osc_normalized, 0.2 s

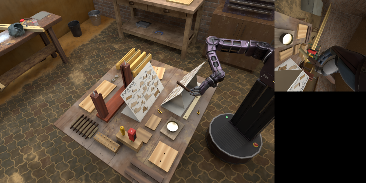R 580 -205 310, 64 -62 -45, 70 71 2, 9, tips 10 27 105, 20 48 105, 5 50 105, -9 35 47, -16 29 49. Base. Camera 1182 314 1232, -25 -59 -77, -88 47 -8

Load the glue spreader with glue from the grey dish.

[-0.001, 0.003, 0.001, 0.000, 0.000, 0.000, 1.00, 0.000, 0.000, 0.000, 0.000, 0.000, 0.000, 0.000, 0.000, 0.000, 0.000, 0.000, 0.000, 0.000, 0.000, 0.000, 0.206, 0.147, -0.032]
